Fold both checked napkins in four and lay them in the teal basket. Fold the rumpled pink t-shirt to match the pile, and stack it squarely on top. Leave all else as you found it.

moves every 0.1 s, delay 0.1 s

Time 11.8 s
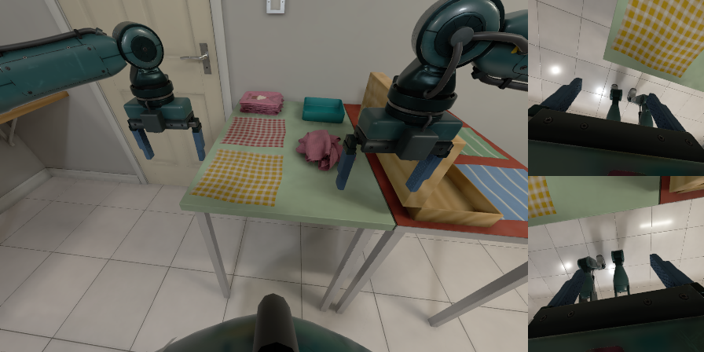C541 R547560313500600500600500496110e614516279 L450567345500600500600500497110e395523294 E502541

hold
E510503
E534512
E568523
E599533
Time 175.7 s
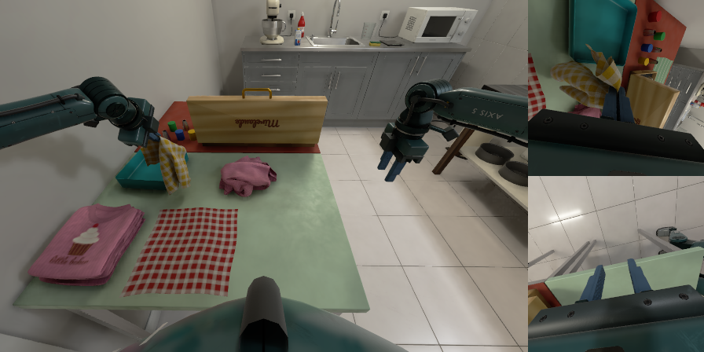C543 R584596355500600499500499400040e614532286 L422582379496580560511441580002e384535283 E500543

L544487477491512504500
L542489478491512504500e514487513
L543490478491512505500
L542490479492513505500
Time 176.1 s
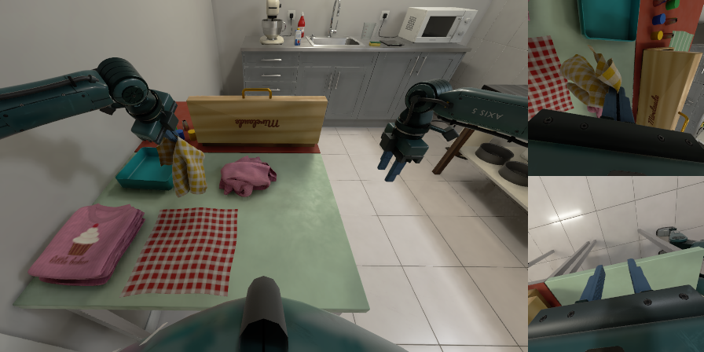C543 R584596355500600499500499400040e614532286 L440576370500586550528452583002e388531287 E500543

L542491479492513505500
L541493480491512504500
L541494480491512504500e524490516
L541495480492512505500e527489516
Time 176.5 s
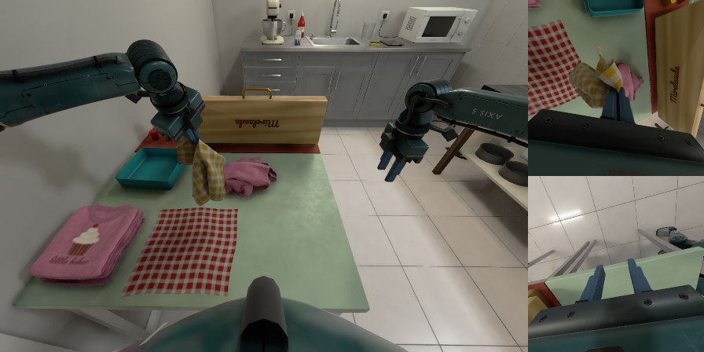C543 R584596355500600499500499400040e614532287 L458573361501592539547465581002e397527294 E500543

L540496480492512505500e529491516
L540497480491512505500e530493515
L539497481491513504500e532493514
L539498481492513504500
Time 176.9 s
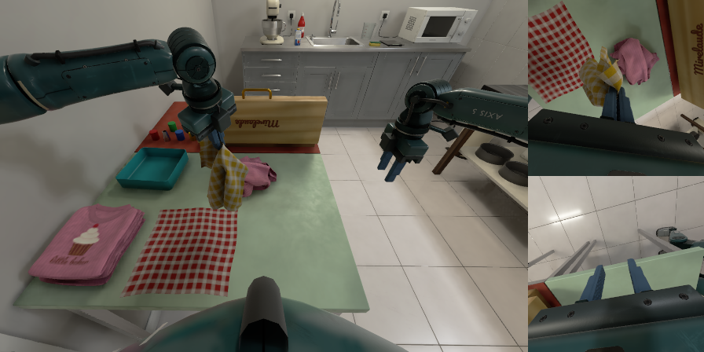C543 R584596355500600499500499400040e614532286 L475571353500596527563478575002e409523301 E500543

L539499481492513504500
L541501480493514503500
L542502480495515502500
L545503479496516501500
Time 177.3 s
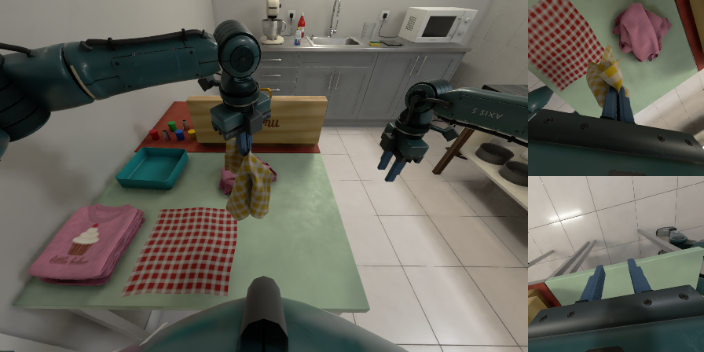C543 R584596355500600499500499400040e614532286 L492570344499599516577490563002e423522306 E500543

L547504478496517501500
L548506478496517501500e539500504
L546507479497516501500
L544508480497516501500
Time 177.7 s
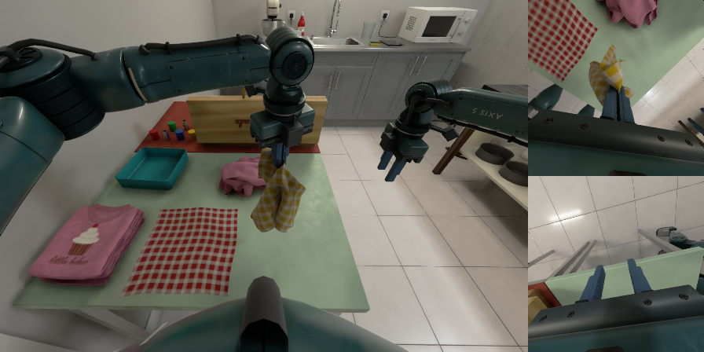C543 R584596355500600499500499400040e614532286 L511572335500599510590496543002e439522309 E500543

L541510481496516500500
L535511484496516500500
L530511486496517501500
L521511490496517501500
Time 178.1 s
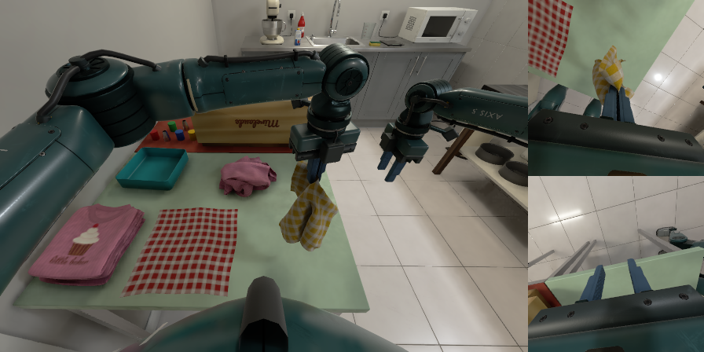C543 R584596355500600499500499400040e614532286 L528576327501600505598498520002e454525309 E500543

L513512494497515501500
L505516498498509500500
L500520500
L497524501500501500500e498510502
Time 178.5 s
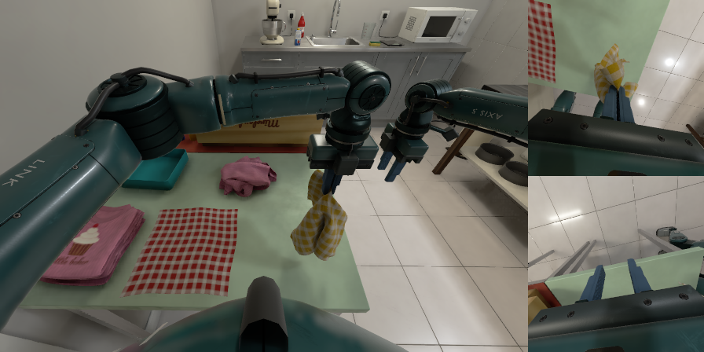C543 R584596355500600499500499400040e614532287 L535582324500600500600500500002e461530308 E500543

L495528501e496512502
L493531502e493513502
Re500497499 L492533502
L492530502
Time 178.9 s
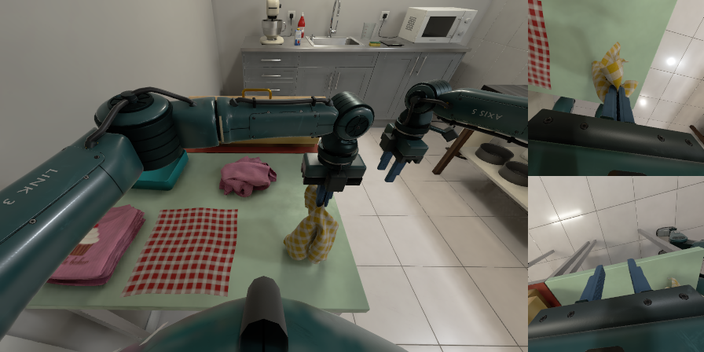C543 R584596355500600499500499400040e614532287 L533593325500600500600500499002e459534309 E500543

L491528501
L489526502
L487523503
L484522503
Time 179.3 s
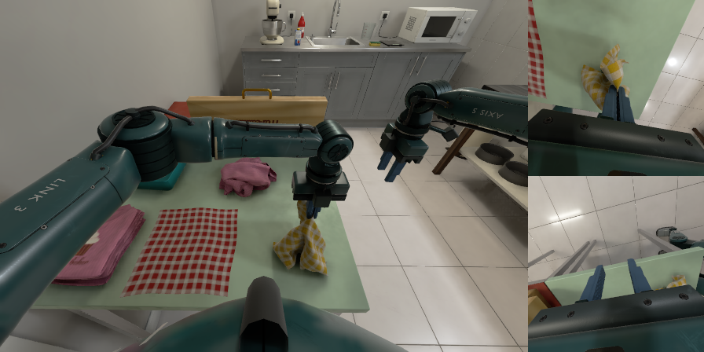C543 R584596355500600499500499400040e614531287 L529606326500600500600500499002e456541309 E500543

L481520503
L479519503
L478518503
L478517503
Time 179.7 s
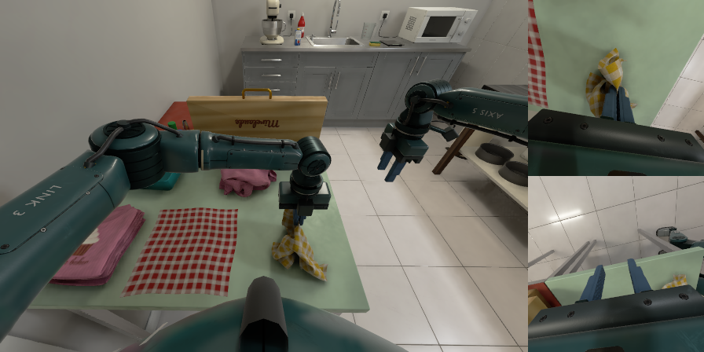C543 R584596355500600499500499400040e614531287 L522615327500600500600500499002e449545310 E500543

L479516503
L480515504500500498500
L481514503500500496500
L482513503500500496500
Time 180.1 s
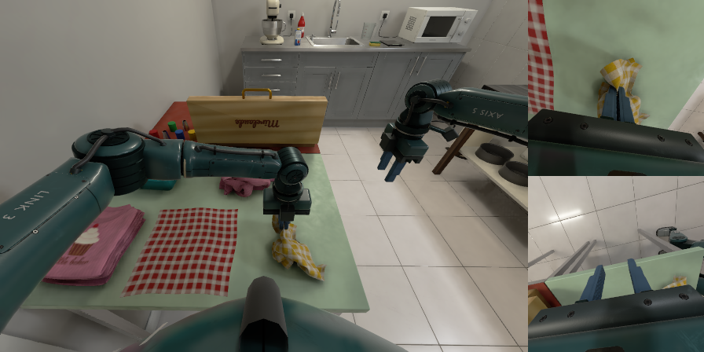C543 R584596355500600499500499400040e614531287 L513622328501600500600499499002e441549310 E500543

L483513503500500496500e478504497
L483512503500500495500
L482511503500500495500
L482510503500500495500
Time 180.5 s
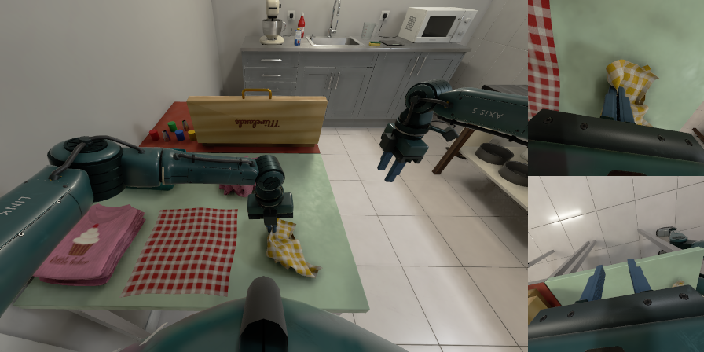C543 R584596355500600499500499400040e614531287 L505627329508600500600492499002e431551308 E500543

L484509503500500496500
L490505502
L497502501500500499500
L500500500
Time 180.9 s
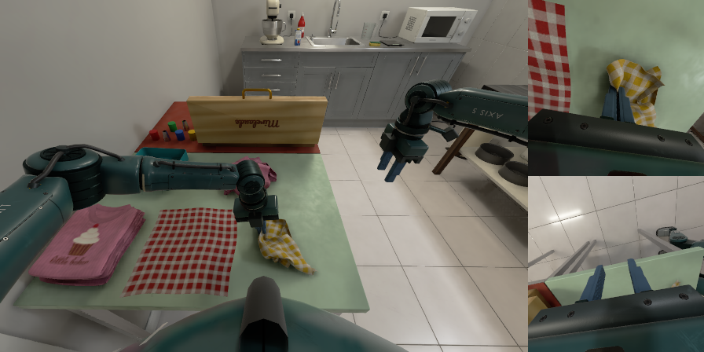C543 R584596355500600499500499400040e614531287 L499631331513599500599487499002e424554306 E500543

hold
L500499500500500500512
L499499500
L498499500500500500521
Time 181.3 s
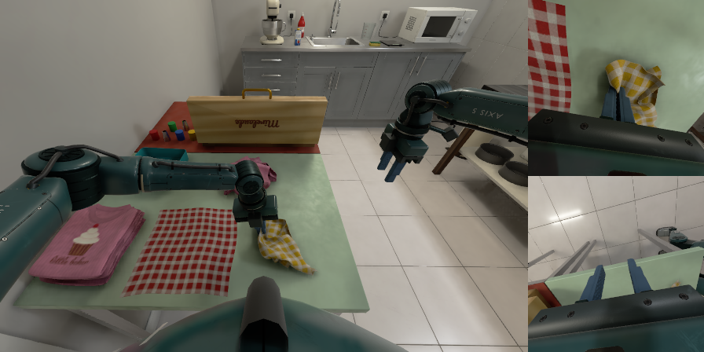C543 R584596355500600499500499400040e614531287 L499631331514599500599486499007e423554306 E500543

L498499500
L499498500
L500496501500502502500
L500493501500504503500
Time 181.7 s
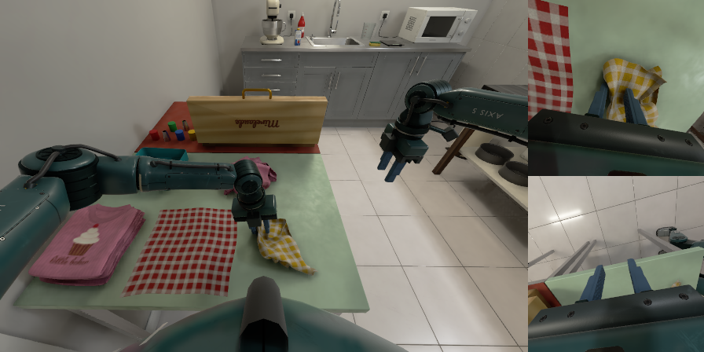C543 R584596355500600499500499400040e614531287 L498630331514599500599486499028e423554306 E500543

L500491502500505504500
L500488503500504504500
L501484504501504504500
L501482505501505503500
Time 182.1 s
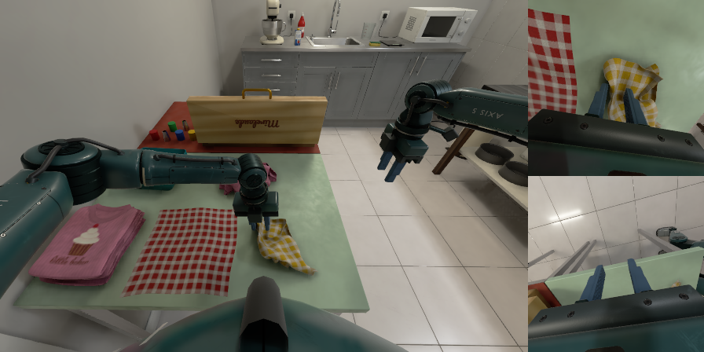C543 R584596355500600499500499400040e614531287 L498626331508600499599492493028e425551307 E500543

L501480505500505503500e508485504
L501477507500505504500
L501474507500505504500
L502475506500504504500
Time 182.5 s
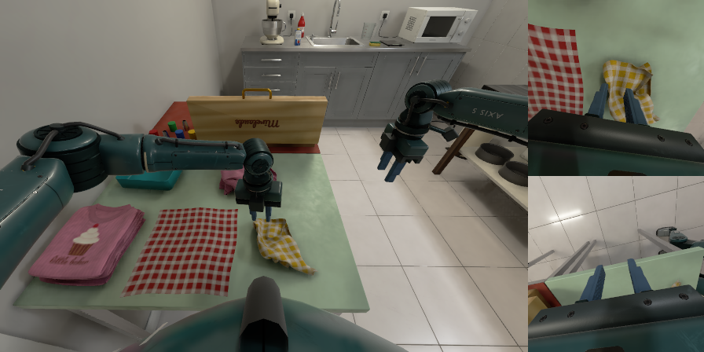C543 R584596355500600499500499400040e614531287 L498618334503600500599497486028e428545309 E500543

L501483504
L500494502500501501500
hold
L500501500
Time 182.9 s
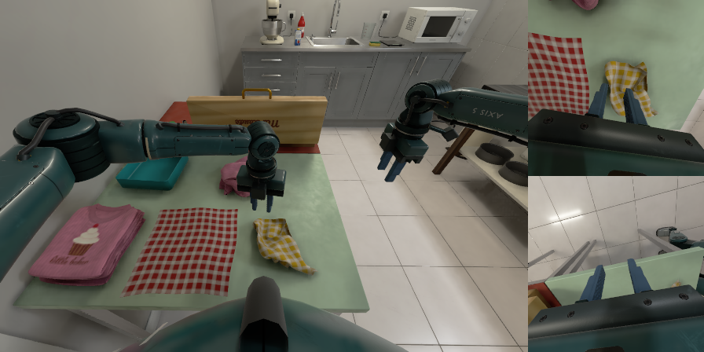C543 R584596355500600499500499400040e614531287 L499610336499600500598500482028e430541309 E500543

hold
hold
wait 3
L505501501500508500500
L509501502500516500500
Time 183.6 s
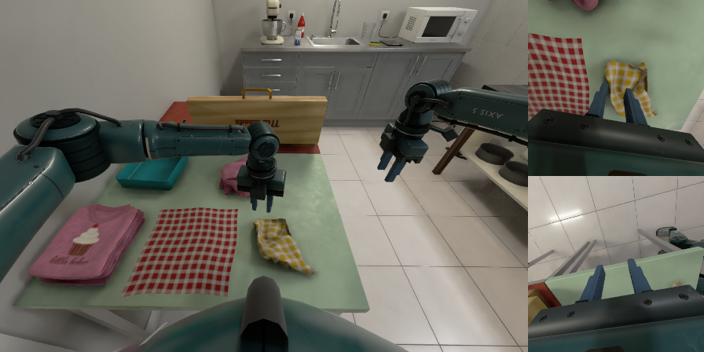C543 R584596355500600499500499400040e614531287 L499611336500600500598500482028e430541309 E500543

L510501502500519500500
L509501503500519500500
L509502503500520500500
L509503502500520499503
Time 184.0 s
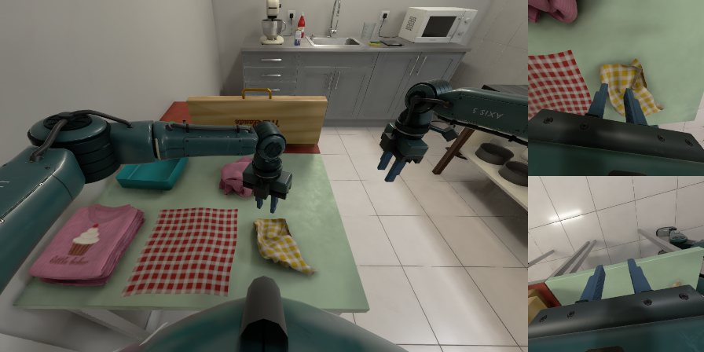C543 R584596355500600499500499400040e614531287 L503611336499600500591500458028e434542310 E500543

L509504502500519499500e509500501
L509504502500519500500
L508504502501519500500
L507505501500520500500
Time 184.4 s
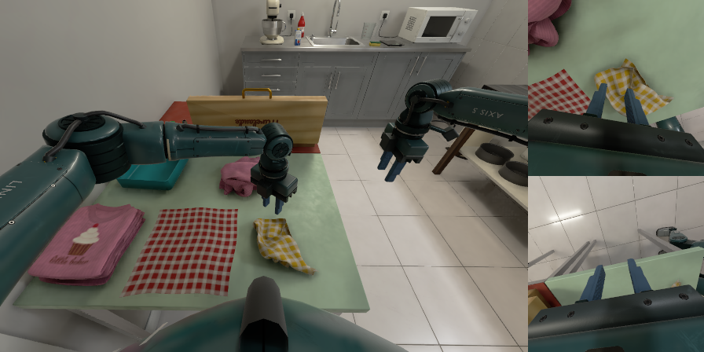C543 R584596355500600499500499400040e614531287 L506612338500600500575500434031e438542310 E500543

L506505502500519500500
L506505501500519500500
L506506501500519500500
L506506501500519500500
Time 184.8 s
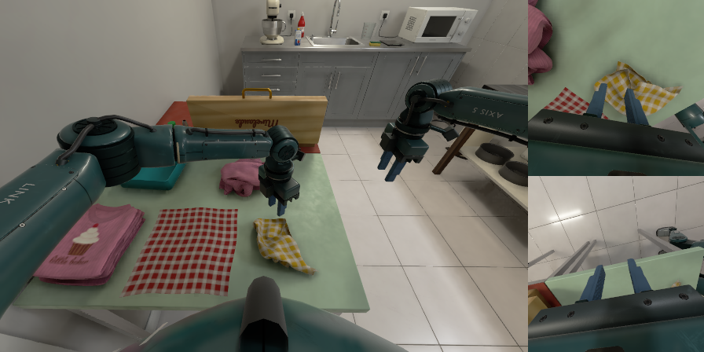C543 R584596355500600499500499400040e614531286 L509614338500600500554500416031e441544310 E500543

L505507502500519500500
L504507501500520500503
L504507500500520500500e506500500
L503507501501519500500
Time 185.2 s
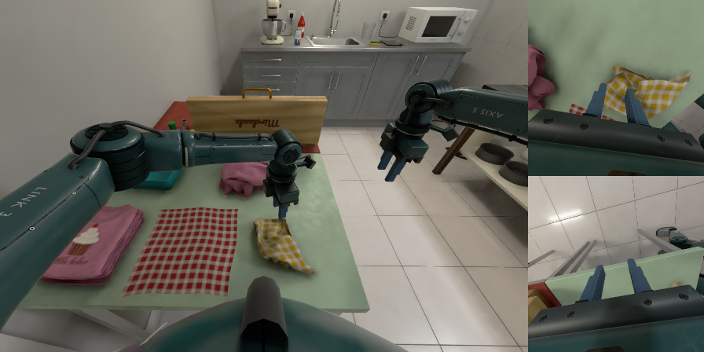C543 R584596355500600499500499400040e614531287 L511617339500600500527500404034e443546310 E500543

L503508501500519499500
L503509500500519500500
L502509500500515500500
L502511500500512500500
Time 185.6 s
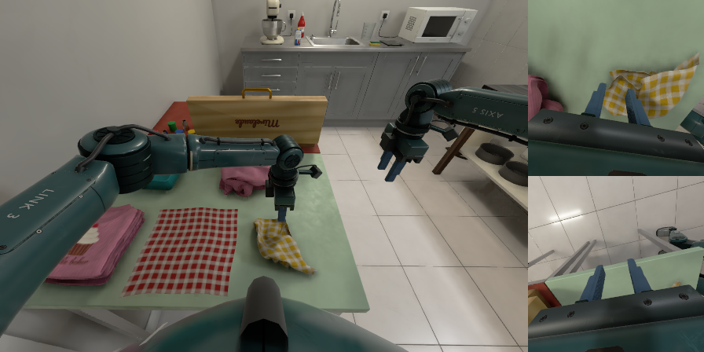C543 R584596355500600499500499400040e614531286 L513621339500600500499500400034e445548310 E500543

L501514500500510500500
L501516500500510500500
L501518500500510500500
L501517499500510500500
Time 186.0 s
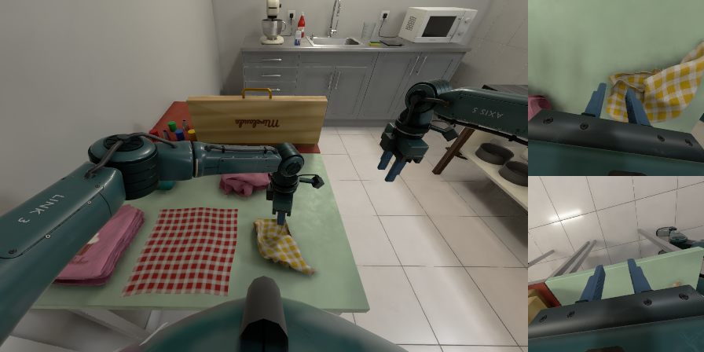C543 R584596355500600499500499400040e614531287 L513626339500600500483500402034e447551309 E500543

L501510500
L500504500
hold
hold
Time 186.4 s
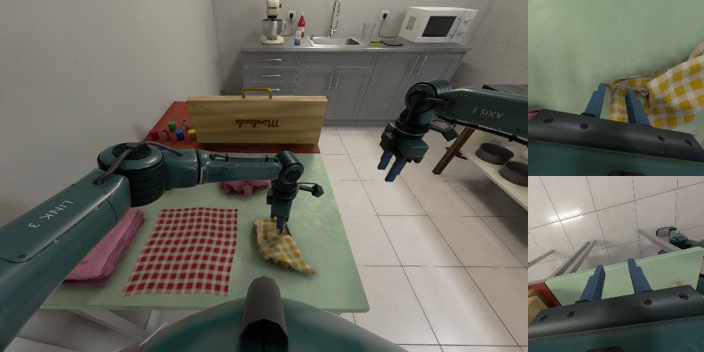C543 R584596355500600499500499400040e614531287 L514631339500600500474500403034e448554309 E500543

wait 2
L500499500
hold
L500499501
hold
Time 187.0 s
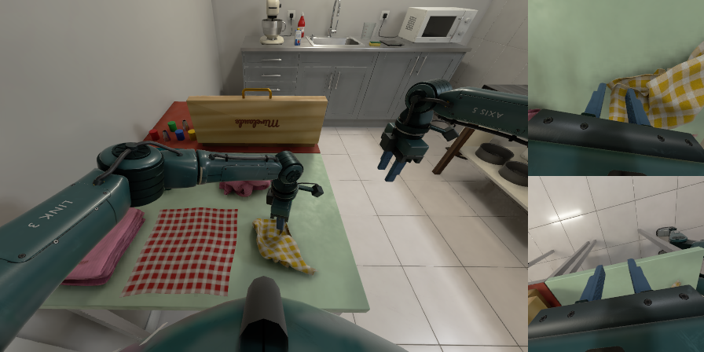C543 R584596355500600499500499400040e614531287 L514631339500600500474500403034e448554309 E500543

hold
hold
L500500500500501500496
hold
L500500501500500500496
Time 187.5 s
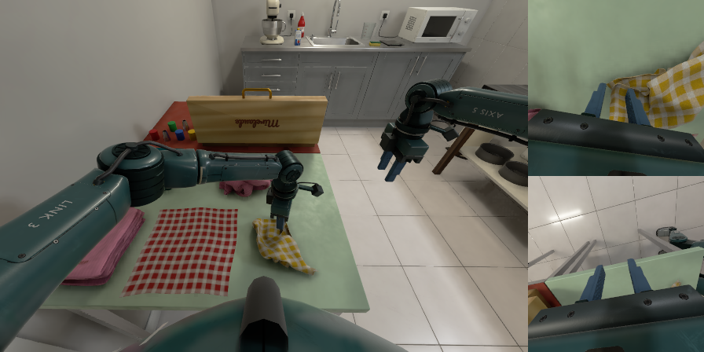C543 R584596355500600499500499400040e614531287 L514631339500600500474500404032e448554309 E500543

L500500501500500500496
L500500501500500500496
L500500501500500500496
L500500502500500500496
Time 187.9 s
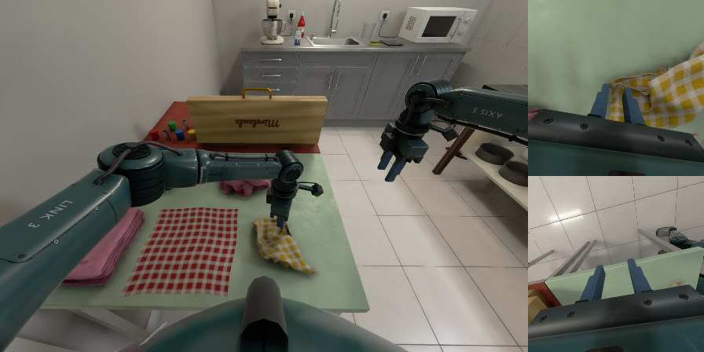C543 R584596355500600499500499400040e614531287 L514631339500600500473500404024e448554309 E500543

L501500501500500500496
L501500501500500500496
L500500500500500500496
L500500500500500500496
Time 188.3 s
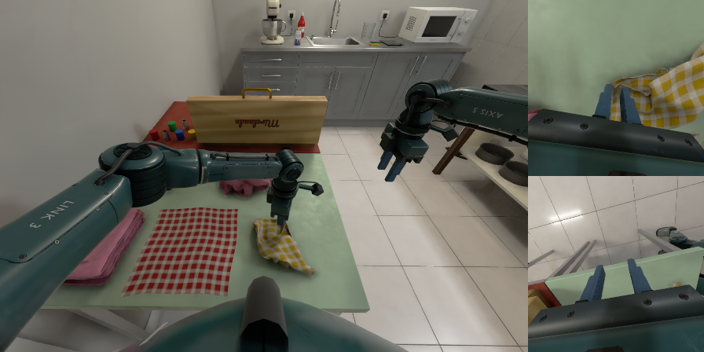C543 R584596355500600499500499400040e614531287 L514631340500600500474500404016e449554309 E500543

L500500500500500500496
L500500500500500500497
L500500500500500500497
hold
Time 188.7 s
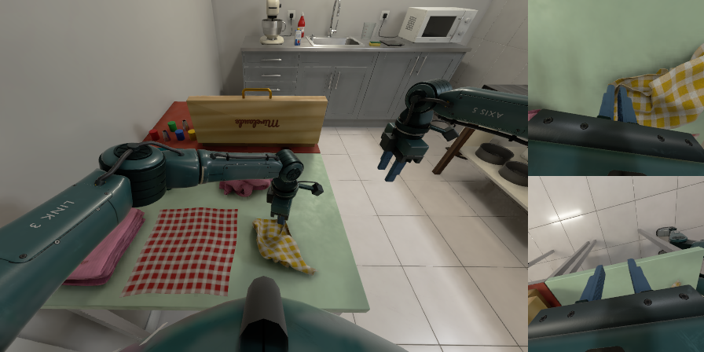C543 R584596355500600499500499400040e614531287 L514631340500600500473500404008e449554309 E500543

L500500500500500500497
hold
hold
R492505491500501499500 L496494499
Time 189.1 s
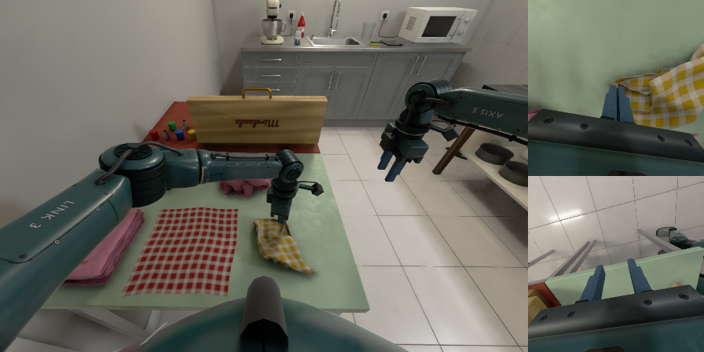C543 R584596355500600499500499400040e614531287 L514631340500600500474500404002e449554309 E500543

R485509481500502499500 L493487498
R481511476501503500500 L491484498500500500505e486487502
R482511477 L491486497500500500500e487488502
R482512477500502500500 L489489498e485490501
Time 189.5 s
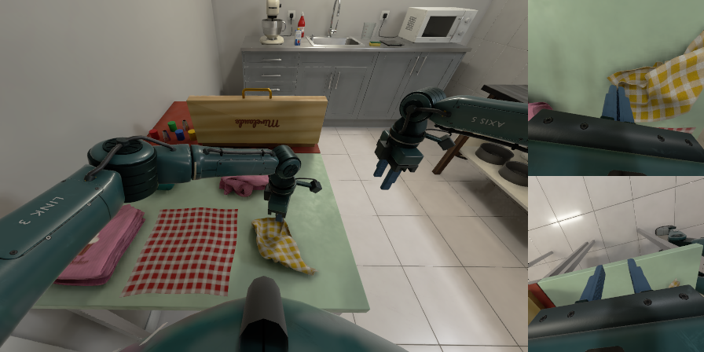C543 R579599349500600500497500400040e616532284 L511627339500600500473500404002e445551309 E500543

R481512477500503500500 L489492497500499500500
R481511477500503500500 L488493497500494500500
R482512477500503500500 L488494496500489500500
R482512477500503500500 L487495496500487500500
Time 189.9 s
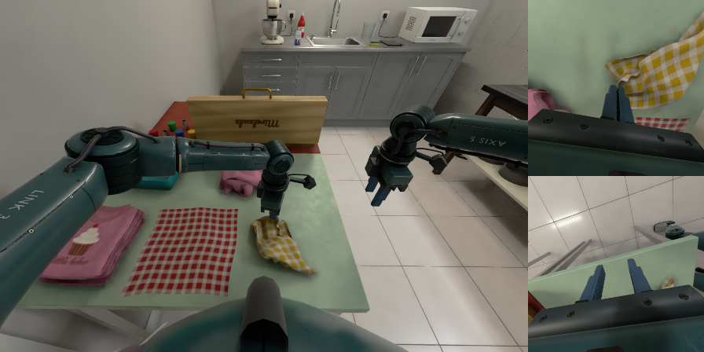C543 R571604339500600500493500400040e618533282 L507623338500600500477500403002e439548310 E500543

R481512476499503500497 L486496495499486500500
R481511477 L486496495499486500500
R481511477500502500500 L486496495500486500500
R482511477500503500500 L485497494500486500500
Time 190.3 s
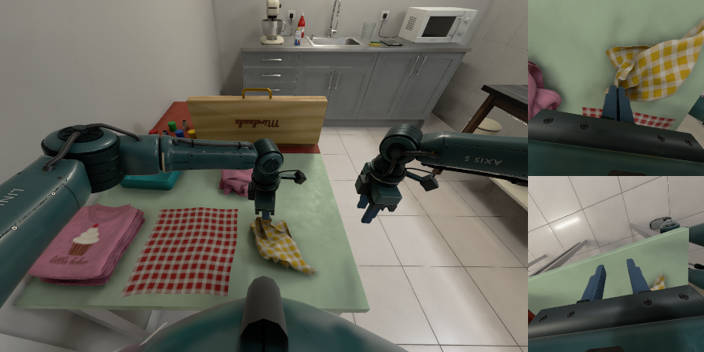C543 R563609329501600500490500401037e619535281 L501621336500600500497500400002e433546309 E500543

R482512477500503500500 L483498494500486500500
R481512477500503501500 L483498494500486500500e483494497
R481512477 L482498493500486500500
R482511477500502500500 L482499492499487500500
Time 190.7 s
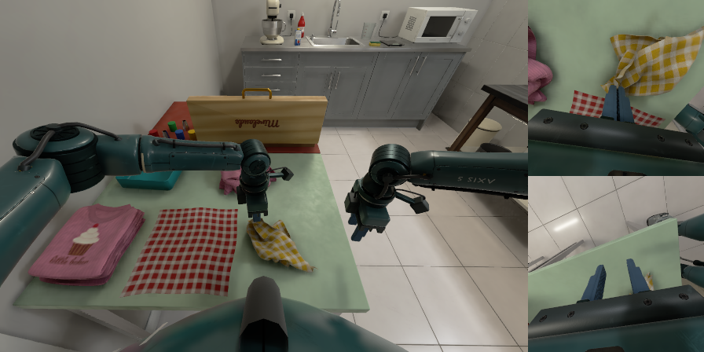C543 R555614319500600500485500401037e618537282 L494620333501600500517500402002e425545308 E500543

R483511479500503500500 L483500493499488500500
R489507486500502500500 L489500496500492501500
R496502495
hold
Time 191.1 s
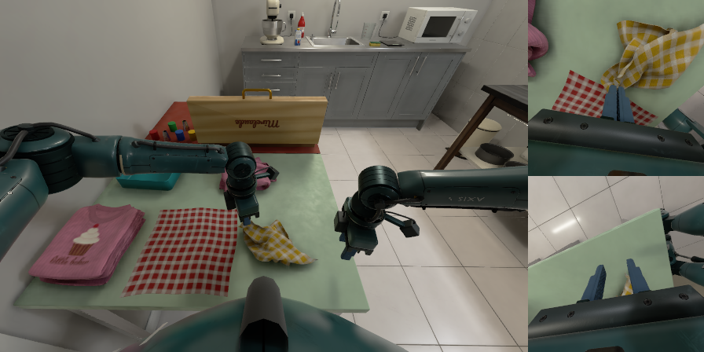C543 R549618311500600500482500402037e616539285 L488620331500600500533500406002e419544306 E500543

L500500500
hold
hold
hold
R490505499500498500500
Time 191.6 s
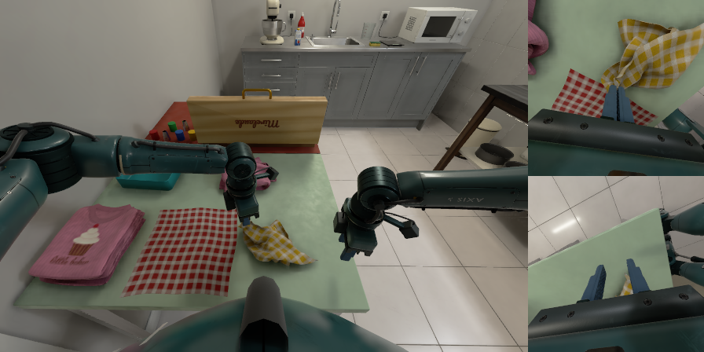C543 R549618311500600500482500402037e616539285 L487619331500600500534500406002e419544306 E500543

R479510499500496500500e483503518
R475512498500495500500
R478512499500495500500
R481512499500496500500
